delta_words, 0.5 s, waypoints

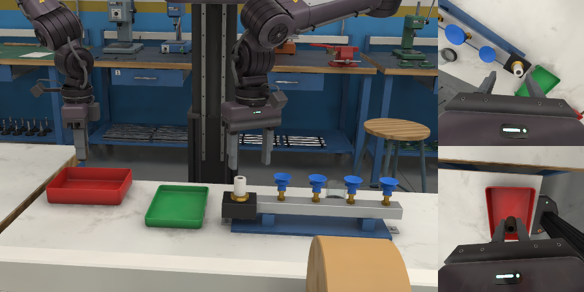R -313 370 1003, 0 100 0, -7 0 100, 23. L 66 335 868, 0 100 0, -92 0 -40, 64. Base. Camera 475, 0 33 94, 100 -1 0

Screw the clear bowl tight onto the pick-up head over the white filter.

R right 1 close 10 L right 179 down 13 away 75 tipaway 0 B500500500
